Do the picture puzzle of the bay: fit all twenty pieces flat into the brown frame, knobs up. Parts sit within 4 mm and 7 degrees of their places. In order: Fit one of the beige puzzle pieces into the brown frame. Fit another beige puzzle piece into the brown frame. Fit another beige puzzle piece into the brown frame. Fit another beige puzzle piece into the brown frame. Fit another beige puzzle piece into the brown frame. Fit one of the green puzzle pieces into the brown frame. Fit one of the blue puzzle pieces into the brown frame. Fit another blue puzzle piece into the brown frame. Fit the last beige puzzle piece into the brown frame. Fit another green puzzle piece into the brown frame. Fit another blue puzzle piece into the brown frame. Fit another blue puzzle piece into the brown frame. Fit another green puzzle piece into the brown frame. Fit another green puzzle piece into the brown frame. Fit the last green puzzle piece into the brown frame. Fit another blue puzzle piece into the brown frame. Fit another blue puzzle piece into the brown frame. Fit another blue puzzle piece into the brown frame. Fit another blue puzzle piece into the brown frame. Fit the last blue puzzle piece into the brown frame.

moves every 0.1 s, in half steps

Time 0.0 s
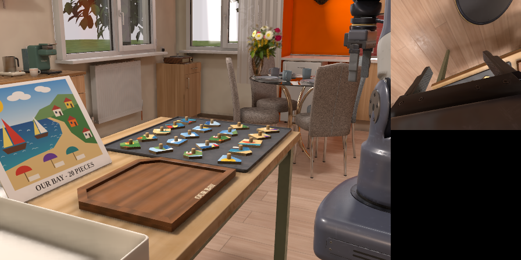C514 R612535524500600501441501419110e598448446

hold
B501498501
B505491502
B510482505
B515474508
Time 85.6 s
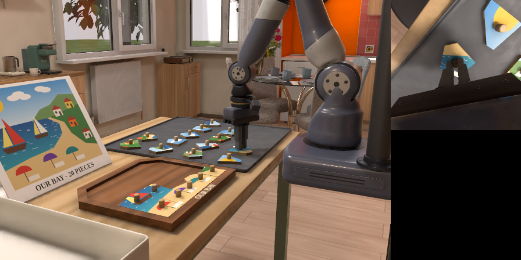C514 R534592547500600500421500438011e562454534

R491452486500492500500
R480442469500484500500
R459452440500468500500
R440472415498456500500
R433490404498450500500
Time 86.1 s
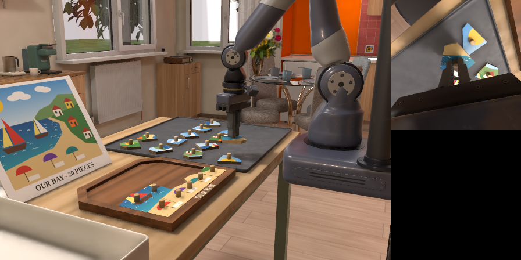C514 R527580537500600501434501425011e570449524

R429498402498448500500
R431502402498448500500
R431502402498448500500
R431500402498448500500
R429500400498448500500
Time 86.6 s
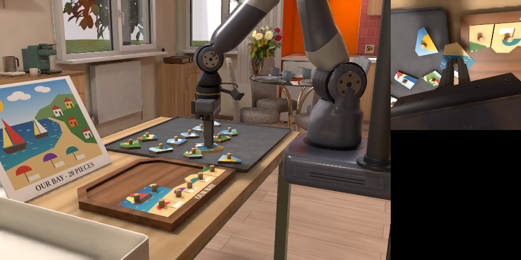C514 R506579507501600501482501402011e558454513

R429502400498448502500
R431502402498448502500
R435504407498450500500
R438508413498454500500
R453520436498464500500
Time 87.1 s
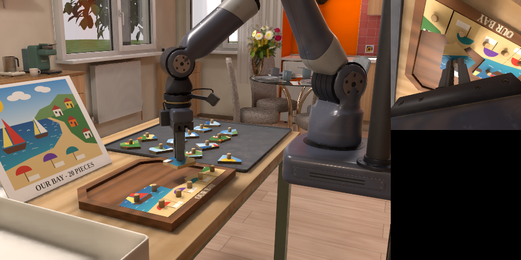C514 R489579482501600501525501403011e545463501

R470530458498476500500
R485532479498488502500
R496526494
R502514500
hold
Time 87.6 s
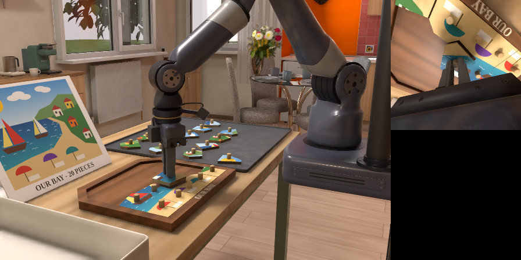C514 R483587474500600500540500408011e539469496

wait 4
R502498502
hold
hold
R502500500502500500500
R502502500
R502506502
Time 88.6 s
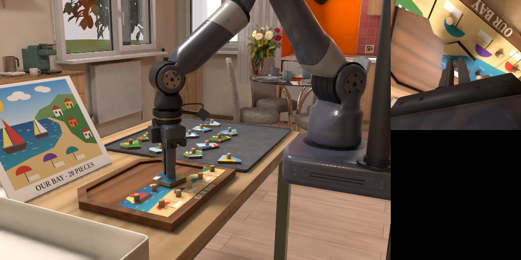C514 R483587474500600501540501408011e539469496

R502508502
R502508500
R504508498
R506506498
R506504496
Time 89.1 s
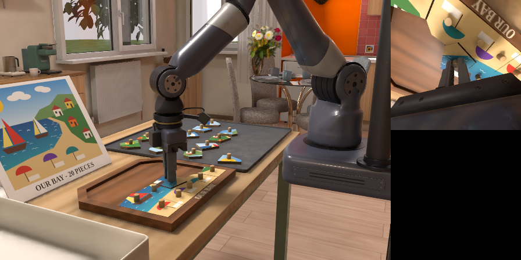C514 R484590474500600501540501408011e538470495

R504502498
hold
hold
hold
R502498500500500500519
hold
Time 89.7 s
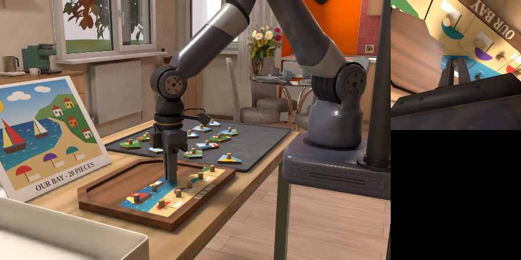C514 R484590473500600501540501408016e538470495

hold
hold
hold
hold
R502484502
R500468508
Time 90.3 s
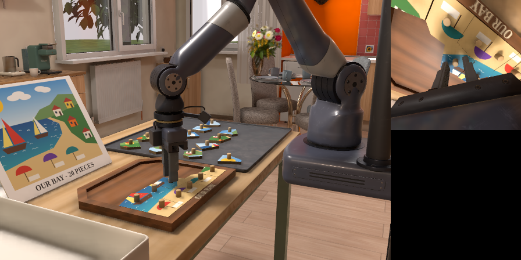C514 R484588473500600501540501408030e539470495

R492462536500492500500
R485464567500482500500
R479478597500474500500
R474490617500468500500
R474498625498466500500
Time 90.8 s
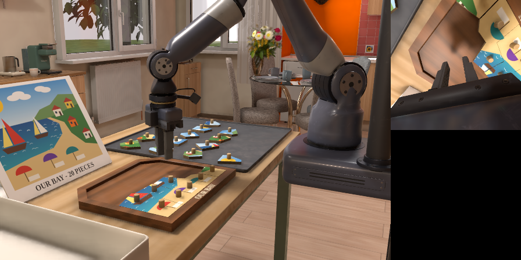C514 R478582497500600500559500419030e540466507

R472500621500466500500
R472500625500466500500
R472500625500466500500
R472498625500466500500
R474498623502466500500
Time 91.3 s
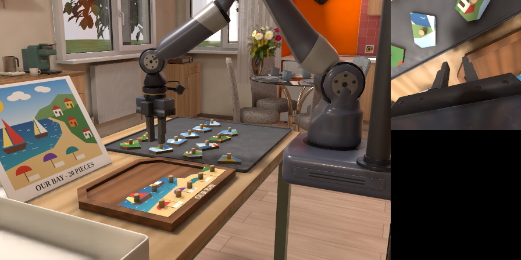C514 R470582531501600500582499442030e535469523

R474498621502466502500
R472500623500466502500
R472500621500466500500
R472500623500466500500
R474498619500468502500
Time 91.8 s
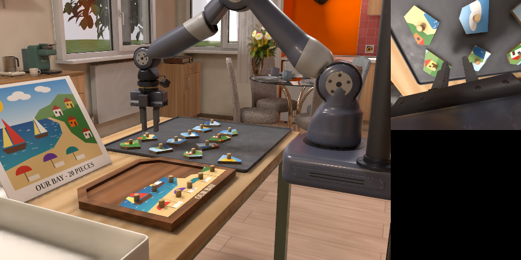C514 R462582565501600499596499471030e530478540

R476500613502470502500
R479508595502474500500
R484516573500480500500
R492520542500488502500
R499520518
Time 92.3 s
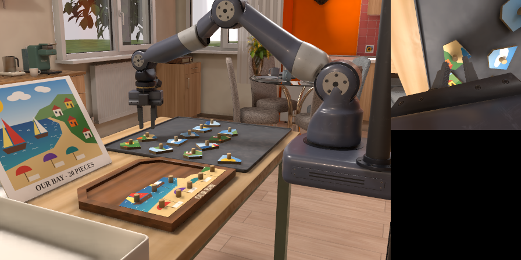C514 R457586585500600499599500490030e526489552

R500512504
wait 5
R502498498
hold
R502498498
hold
hold
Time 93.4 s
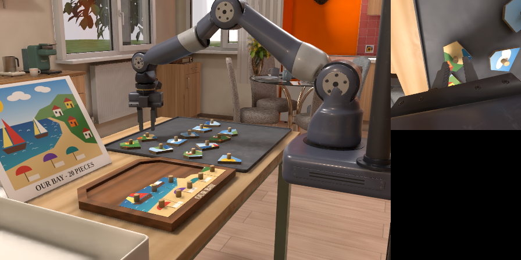C514 R457587585500600500599500490030e526490553

R502506500
R502512500
R502518500
R502518500
R502514500
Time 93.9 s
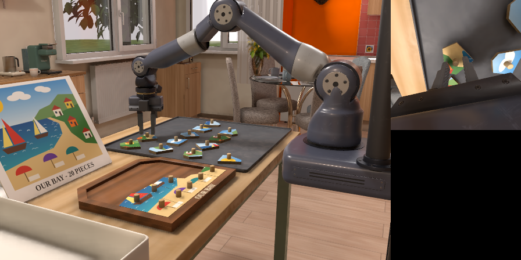C514 R457591585500600500599500490030e525492553

R500508500
hold
hold
R502498500500498500470
hold
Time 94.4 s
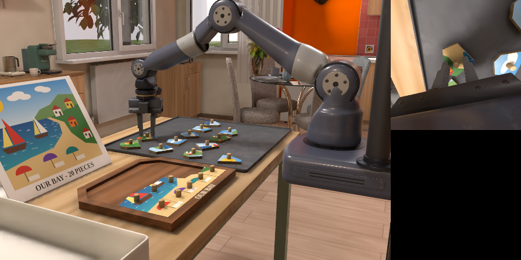C514 R457592585500600500600500490028e524493553

hold
hold
hold
hold
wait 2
R502482500
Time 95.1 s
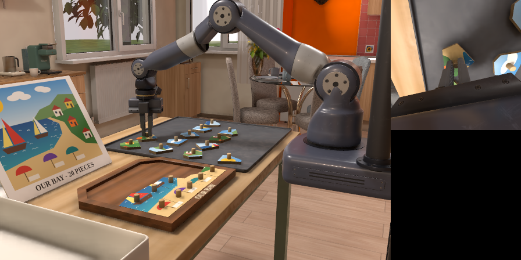C514 R457592585500600500600500490011e524493553

R504462494500504500500
R511446473500518500500
R519438445500534500500
R529456411500554500500
R536478386500570498500
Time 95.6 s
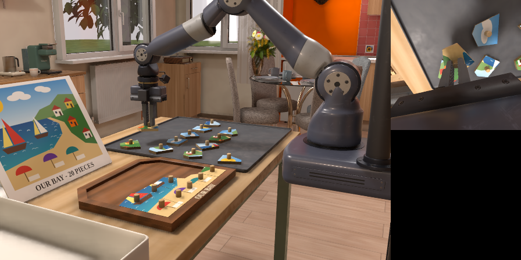C514 R461580573499600500594501465011e530480546

R540492376500578498500
R540496376500580500500
R540498376500578500500
R540498374500580498500
R540498374498580500500
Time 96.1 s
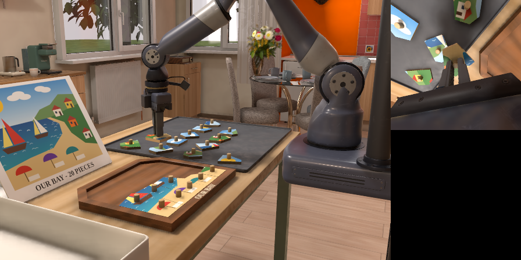C514 R472579535500600501538501407011e537468528

R540498374498580500500
R540498376500580500500
R540498376500580500500
R538500380498576500500
R536504386498574500500
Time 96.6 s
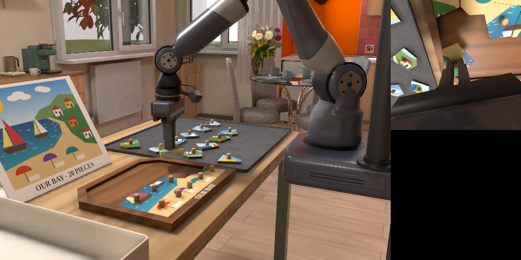C514 R482579504500600501472500404011e543463512

R531516405500562500500
R524528431500544500500
R512532465498524500500
R505528490498508500500
R500516502
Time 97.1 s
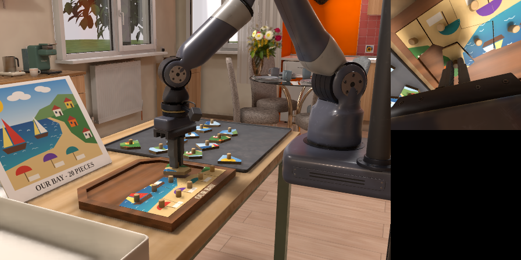C514 R487587488500600500441500420011e542465504

R500504502
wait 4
R502498502
hold
R502500502
hold
hold
R502500502500500502500
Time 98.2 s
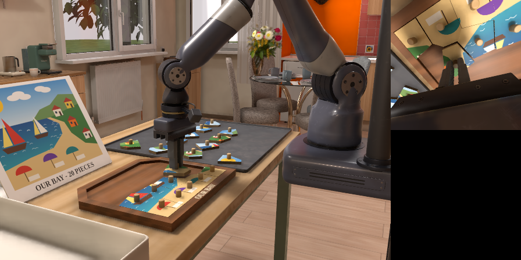C514 R487587488500600500441500420011e541465504

R502502502498502504500
R502506500
R502508500500500500500
R502510500
R502508500
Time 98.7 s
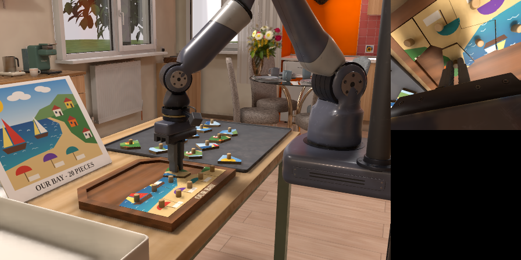C514 R486589488499600499440499420011e541466503

R502506500
R502504498
hold
hold
hold
R502500502500500500519
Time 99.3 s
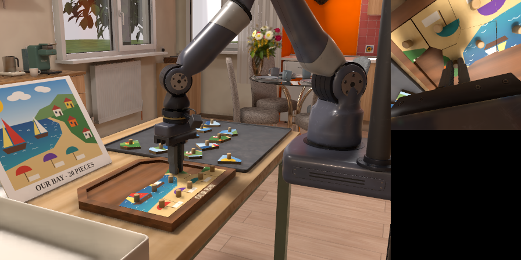C514 R486590488499600500440499420011e540467503

hold
hold
R502498500
hold
hold
R502484502
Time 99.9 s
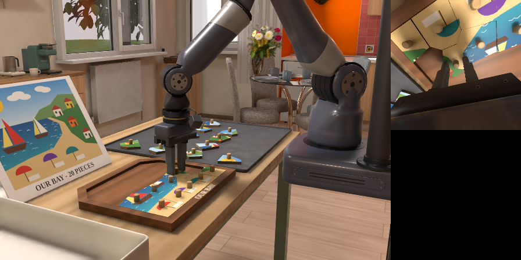C514 R487590488499600500440499420030e540467503

R504468506
R512460533500494500500
R523462563500486500500
R533476592500480500500
R540492610500476500500
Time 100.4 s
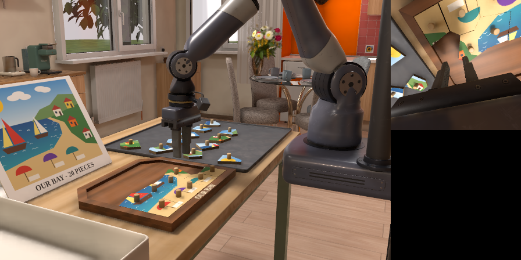C514 R491582500499600499448499415030e547460510

R544498618500474500500
R544498618500474500500
R544498618502474500500
R542500620502474500500
R542500618502474498500
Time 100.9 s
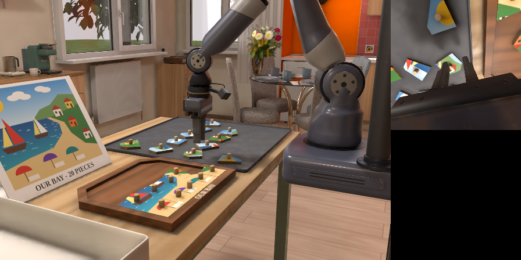C514 R503582533499600499470499404030e554456526

R544500618502474498500
R544500620502474500500
R540500618502474500500
R540500616502474498500
R538502610502476498500
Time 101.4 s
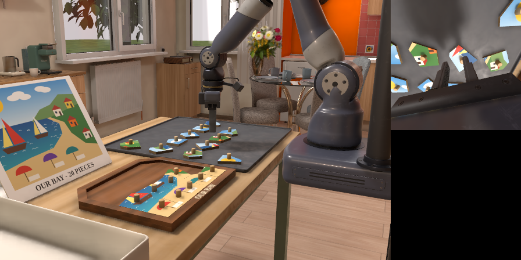C514 R514582565500600499495499400030e559456540

R533508592502480500500
R525516569502484500500
R514522543
R505524518500496500500
R502514506
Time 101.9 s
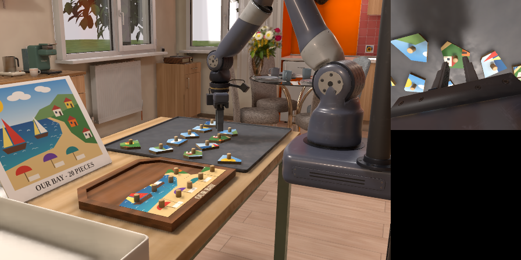C514 R520586581500600500507500400030e559460550

hold
hold
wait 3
R500500498
hold
hold
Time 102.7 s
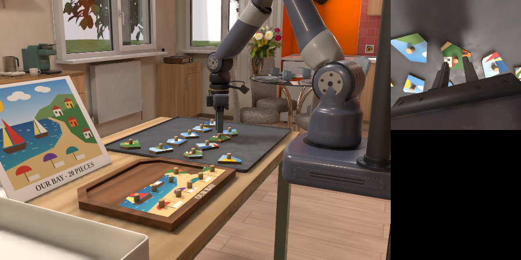C514 R520587581500600500507500400030e558460550

hold
R502506500
R502514500
R500518500
R500518500
R502514500
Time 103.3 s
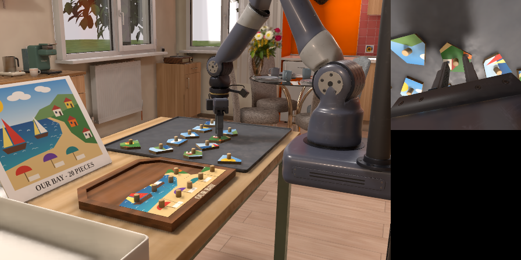C514 R519591582500600500507500400030e556462552

R502508500
R500504500
hold
hold
R502498500500500500470
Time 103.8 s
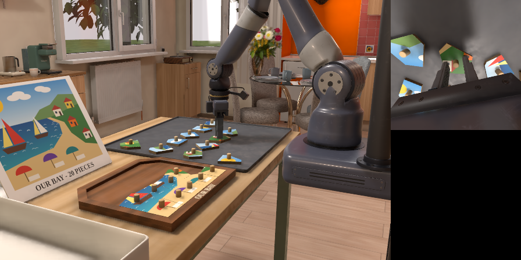C514 R519592582500600500507500400030e555463553

hold
hold
hold
hold
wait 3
R502484500
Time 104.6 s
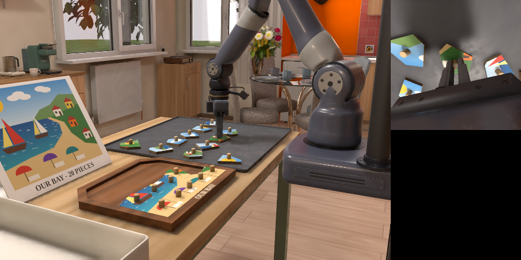C514 R520592582500600500507500400011e555463553

R500464494500502500500
R493446472500516500500
R485440443500534498500
R477454411500554498500
R470478384500570500500
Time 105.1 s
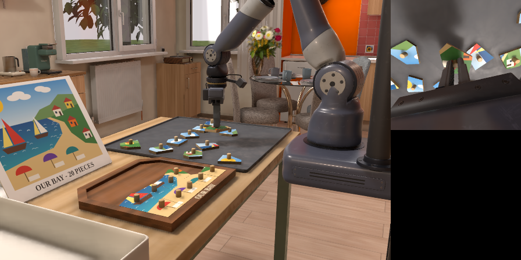C514 R516580570501600500482500402011e561456541

R466494374500576500500
R466500372500576500500
R464500372500578500500
R466500374498578502500
R466500374498578502500
